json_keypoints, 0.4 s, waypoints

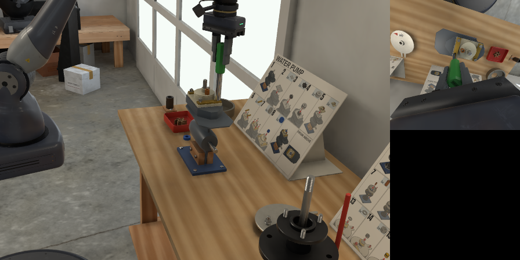R 584 -218 345, -1 0 -100, -32 95 0, 25. Base. Camera -101 -1210 700, 47 77 -43, 86 -51 4
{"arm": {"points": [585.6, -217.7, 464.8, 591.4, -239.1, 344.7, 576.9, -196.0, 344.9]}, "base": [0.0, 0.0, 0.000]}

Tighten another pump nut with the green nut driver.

{"arm": {"points": [585.0, -218.0, 472.0, 582.2, -227.5, 352.0, 585.0, -207.7, 352.0]}, "base": [0.1, -0.2, 0.000]}
